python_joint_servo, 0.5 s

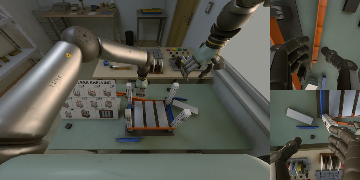R joints 150 44 -133 114 -78 38 58, 460 -285 1111, 0 1 -100, 0 100 1, 59, tips 0 -40 145, 23 37 147, 0 37 146, -23 37 146. L joints 105 -8 -128 71 -57 30 -18, 551 -49 850, -8 1 -100, 98 -18 -8, 26, tips 0 23 145, 23 -21 146, 0 -21 147, -23 -21 146. Torso joints 698. Base. Head 0 52. Camera 131 -2 1418, 62 0 -79, 0 -100 0
right.servo_j([2.622, 0.775, -2.314, 1.997, -1.366, 0.662, 1.017])
right.gripper.move(0.059)
right.move_thumb(0.000, -0.040, 0.145)
right.move_index(0.023, 0.037, 0.147)
right.move_middle(0.000, 0.037, 0.146)
right.move_ring(-0.023, 0.037, 0.146)
left.servo_j([1.832, -0.143, -2.229, 1.243, -0.992, 0.529, -0.321])
left.gripper.move(0.026)
left.move_thumb(0.000, 0.023, 0.145)
left.move_index(0.023, -0.021, 0.146)
left.move_middle(0.000, -0.021, 0.147)
left.move_ring(-0.023, -0.021, 0.146)
torso.move(0.698)
base.move(0.000, 0.000, 0.000)
head.move(-0.001, 0.901)

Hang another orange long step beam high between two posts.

right.servo_j([2.634, 0.761, -2.346, 1.922, -1.398, 0.676, 0.926])
right.move_thumb(0.000, -0.039, 0.145)
right.move_index(0.023, 0.038, 0.147)
right.move_ring(-0.023, 0.038, 0.147)
left.servo_j([1.695, -0.168, -2.175, 1.143, -1.064, 0.430, -0.434])
torso.move(0.696)
